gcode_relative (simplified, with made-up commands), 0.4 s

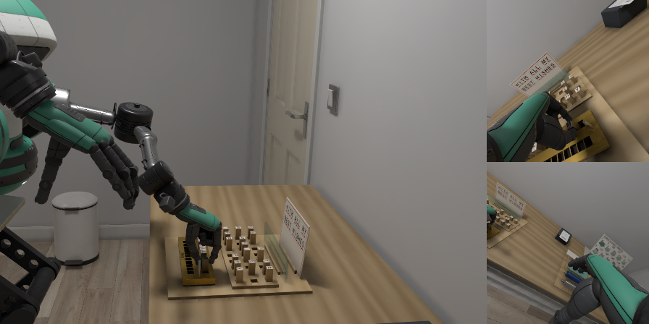R 338 -480 339, 0 0 -100, 100 0 0, 96, tips 15 -12 123, 21 106 124, 4 106 125, -13 107 122, -28 104 102. L 523 -78 52, 4 1 -100, -100 -9 -4, 5, tips 15 -32 125, 16 -60 126, 7 -44 64, -10 -42 57, -22 -41 52. Base. Camera 470 -1180 579, 11 96 -26, 99 -11 4

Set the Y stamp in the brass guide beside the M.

T2 G91 G1 X-0.4 Y-0.1 Z9.8 A0.0 B0.0 C0.0 S9.7
T2 M100 (thumb) -0.1 2.0 0.0
T2 M100 (index) -1.0 -3.6 0.0
T2 M100 (middle) 0.2 -0.1 3.6
T2 M100 (ring) 0.1 1.3 2.1
T2 M100 (little) 0.7 1.0 5.0
